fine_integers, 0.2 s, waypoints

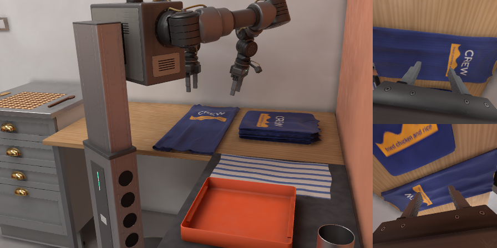R 521 -60 201, -10 22 -97, -91 -41 0, 67. L 429 142 200, 0 0 -100, 91 41 0, 67. Base. Camera -715 -1200 628, 60 73 -33, 76 -64 -4
52105,-6007,20122,-25093,16303,3140,6669,42923,14167,20019,17034,26385,-4,6719,0,0,0

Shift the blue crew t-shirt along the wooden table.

52172,-6009,20093,-25088,16304,3121,6669,42942,14124,20018,17033,26384,-3,6719,-22,0,977
